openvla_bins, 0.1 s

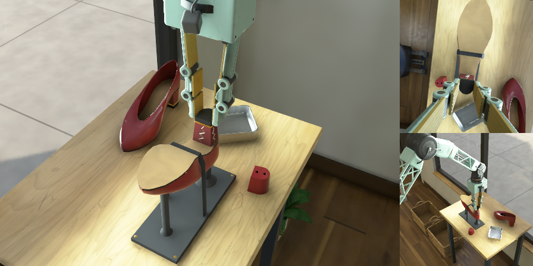R 14 -48 787, -1 75 67, -87 -33 36, 34. Camera 1493, 1 -75 -67

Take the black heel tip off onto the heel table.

127 124 124 128 128 128 36
